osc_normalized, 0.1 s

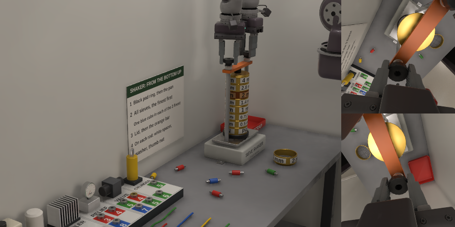R 454 -55 353, 0 0 -100, 98 -19 0, 35. L 456 79 352, 1 0 -100, -93 -37 -1, 35. Base. Camera -358 1722 776, 51 -80 -32, -85 -53 -1

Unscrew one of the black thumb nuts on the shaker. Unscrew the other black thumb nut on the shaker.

[0.002, 0.005, 0.001, 0.006, -0.009, 0.333, 0.45, 0.000, 0.000, 0.000, 0.001, 0.000, 0.332, 0.43, 0.000, 0.000, 0.000]
